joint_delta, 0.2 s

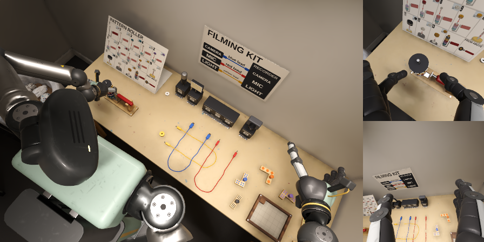R joints 87 132 -57 128 -42 20 -154, 399 -535 601, 92 9 -39, 2 -98 -20, 126, tips 0 -75 145, 23 74 147, 0 74 147, -23 74 147. L joints 79 76 -113 136 -54 -63 -112, 426 371 175, 57 27 -78, 39 -92 -3, 67, tips 0 43 142, 23 -103 129, 0 -42 144, -23 -102 129. Torso joints 855. Base. Camera 64 -264 1217, 36 17 -92, 52 -86 4

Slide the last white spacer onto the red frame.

R501500496500501499498500 L545376489490250543836492t500495493i500501501m500505493r500500500 T501 B500500500
